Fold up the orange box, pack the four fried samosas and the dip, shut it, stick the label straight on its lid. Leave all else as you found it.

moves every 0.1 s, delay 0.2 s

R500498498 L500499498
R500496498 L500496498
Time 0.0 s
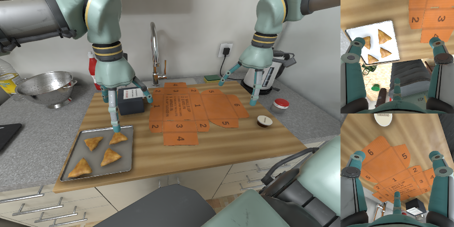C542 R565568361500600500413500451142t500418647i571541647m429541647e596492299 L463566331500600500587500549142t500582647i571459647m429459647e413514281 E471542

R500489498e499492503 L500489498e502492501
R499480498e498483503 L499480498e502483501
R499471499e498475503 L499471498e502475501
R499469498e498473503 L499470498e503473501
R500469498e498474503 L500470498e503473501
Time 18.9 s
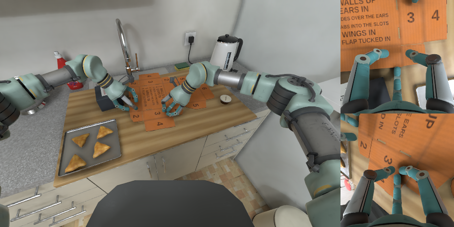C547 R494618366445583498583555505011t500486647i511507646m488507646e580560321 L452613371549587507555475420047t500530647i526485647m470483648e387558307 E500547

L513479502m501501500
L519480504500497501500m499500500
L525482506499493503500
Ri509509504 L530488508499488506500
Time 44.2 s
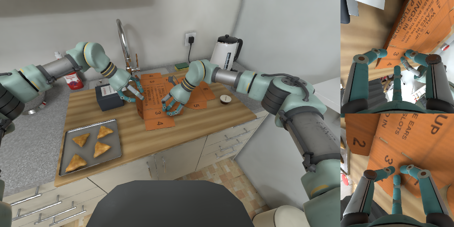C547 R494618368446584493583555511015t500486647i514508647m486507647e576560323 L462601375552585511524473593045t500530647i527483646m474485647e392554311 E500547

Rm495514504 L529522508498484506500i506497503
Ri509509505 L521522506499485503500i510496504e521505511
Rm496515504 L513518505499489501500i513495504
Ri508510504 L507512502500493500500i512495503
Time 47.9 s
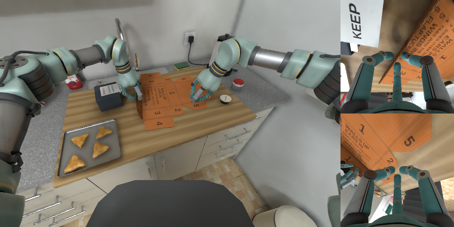C547 R524602368460591507544526414012t500486647i512507646m488507647e597543313 L456611383516599504532491594021t500518647i516490647m484491647e410545319 E500547

R511494498496510499500 Lt500495500i495503500m505503500
R528487497490525497500 Lt500495500
R542480496485537495500 Lt500495500i495503500m505503500
R547478495483542494500 Lt500495500i495503500m505503500
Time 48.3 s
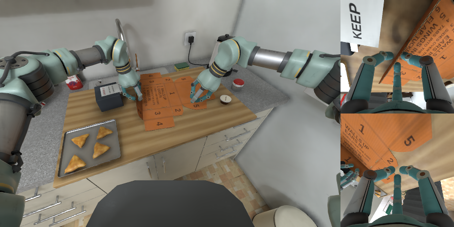C547 R525602368460592507541525412012t500486647i512507646m488507647e597543312 L456611383516599504532491594018t500517647i515491647m485491647e410546319 E500547

R547478494483543494500 Lt500495500i495503500m505503500
R546479495483543494500 Lt500495500i495503500m505503500
R542481496484539494500 Lt500494499i499501499m506503499
R535483497486533495500 Lt500497499i496502498m503501498
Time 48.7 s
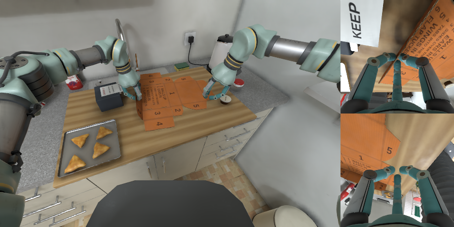C547 R541595367470595506495505400012t500486647i512507646m488507647e603536308 L456611383516599504532491594005t500511647i510494647m491495647e410546320 E500547

R523488497491522497500 Lt500490494i486508491m513507491
R511493498496511498500 Lt500484489i476514483m521512483
Lt500480487i472517478m526515479
Lm525514480
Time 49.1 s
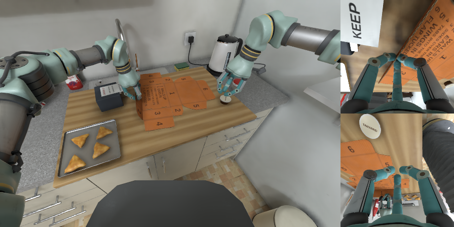C547 R555589366476597500453489412012t500486647i512507646m488507647e605531305 L456611383516599504532491594001t500508647i509494647m493496647e410546320 E500547

hold
R499499498
hold
L501499496500498500500
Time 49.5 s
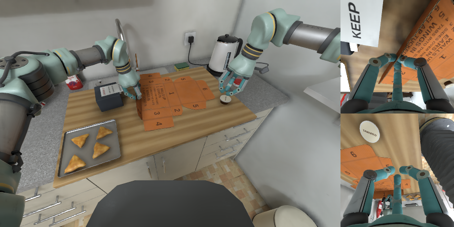C547 R556589366477597500451489414012t500486647i512507646m488507647e605531304 L456611383517599504532491594000t500506646i508496647m494498646e410546320 E500547

L506499488500492500500
L512499480500486500500
L518499475500482500500
L523499473500480500500
L528499472500479500500
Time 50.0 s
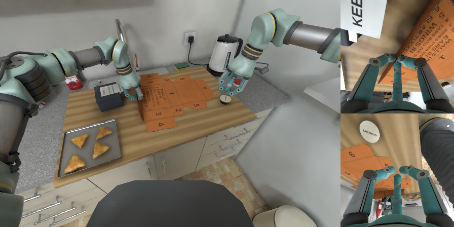C547 R556589366477597500451489414012t500486647i512507646m488507647e605531304 L458611380516599505524491597000t500507646i508496647m494498646e408545319 E500547

L532500472500478499500
L537500473500479499500
L541500473500479500500
L543500471500480500500
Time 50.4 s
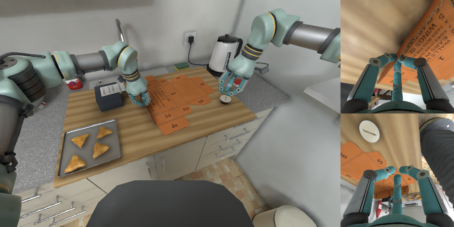C547 R556589366477597500451489414012t500486647i512507646m488507647e605531304 L468611370514598509498491600000t500507646i508496647m494498645e407545318 E500547

L543500469500481500500
L542500468499481500500
L542500467499481500500
L541500468500481500500
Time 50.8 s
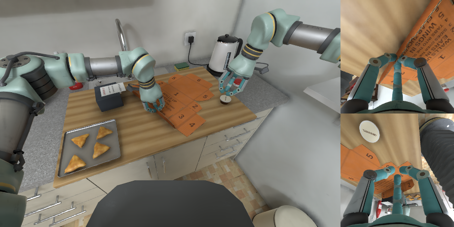C547 R556589366477597500451489414012t500486647i512507646m488507647e605531304 L483611361512598513474490596000t500507646i508496647m494498645e413545321 E500547

L540500469500481500500
L539500472500480500500
L536500473500479499500
L530500475500479499500
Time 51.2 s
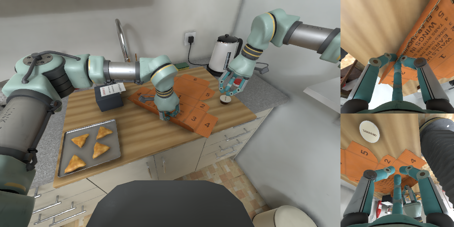C547 R556589366477597500451489414012t500486647i512507646m488507647e605531305 L498611350508598516452490587000t500507646i508496647m494498645e425545324 E500547

L525500477500479500500
L522500480499480500500
L521500483499480500500
L521500487500481500500
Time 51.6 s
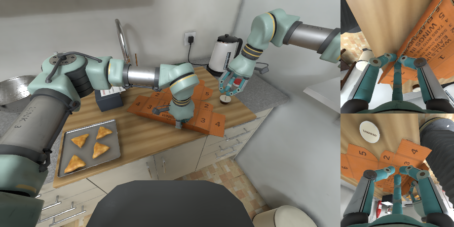C547 R556589366477597500451489414012t500486647i512507646m488507647e605531305 L509611341505598518431490572000t500507646i508496647m494498645e437546325 E500547

L519500490500484500500
L512500494500490500500
L505500498
hold
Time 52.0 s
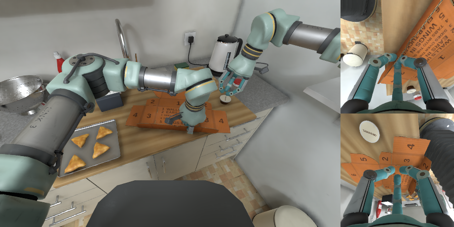C547 R556589366477597500451489414012t500486647i512507646m488507647e605531305 L517611336501598518416490554000t500507646i508496647m494498645e447547326 E500547

hold
hold
R482503500t500494500i505503500m494503500 Lt500483489i475514481m523512482
R463508502500501500500t500486500i513507500m487507500 Lt500496495i488507490m510504491
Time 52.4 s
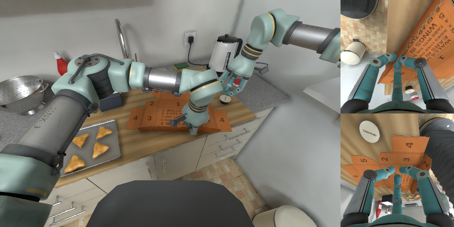C547 R555589366477597500451489414012t500486647i512507646m488507647e605531305 L519611335500598518414491550000t500507646i508496647m494498645e449547326 E500547

R445512503t500485500i513507500m486507500 Lt500515500i510494499m488492500
R438514504500501500500t500490500e461506525 L497497499t500527501i523487500m476484501
R435517503500501500500i505503500 L497482497t500528502i525485501m475484503
R439521502m498501500 L494466493499499499500t500519501i519489501
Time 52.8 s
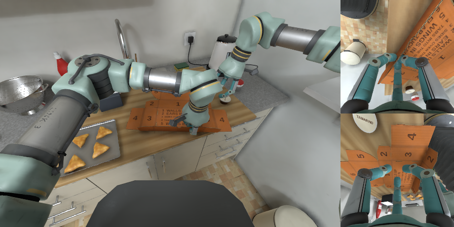C547 R545591367477597500450489414034t500474647i521512646m479512646e599532309 L519611335500598518414491550001t500509644i509496645m493498644e448548326 E500547

R454533501500502500500 L479461491497492493500t500507500i508495500
R471546500 L460468491493485486500t500501500i501499500
R486551499 L443482493490478480500
R493547499 L435492495487474476500
